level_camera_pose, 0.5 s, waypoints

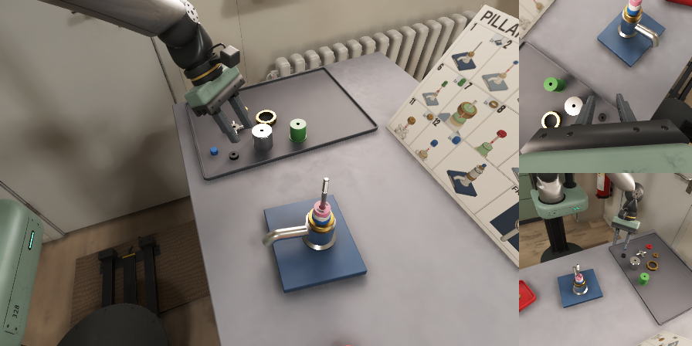R -75 401 458, 37 90 -23, -52 0 -85, 39. Base. Camera 530, -7 76 64, 100 9 0
R481600364537590477448500415039 B500500500

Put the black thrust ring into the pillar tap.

R473618375537590476447500415039
